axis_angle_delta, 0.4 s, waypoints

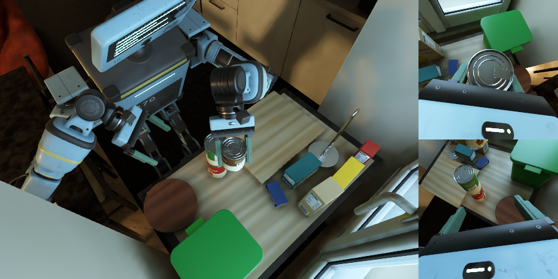R 398 -126 280, 55 43 -72, 62 -79 1, 108. L 580 3 291, 56 -38 -74, -56 -83 0, 65. Camera 776 -198 872, -43 28 -86, 62 78 -6

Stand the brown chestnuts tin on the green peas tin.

right position: 0.0 0.0 0.0
left position: -6.9 0.9 -0.5; rotation: -0.02 -0.45 -0.89 0.1; gripper: 4.8
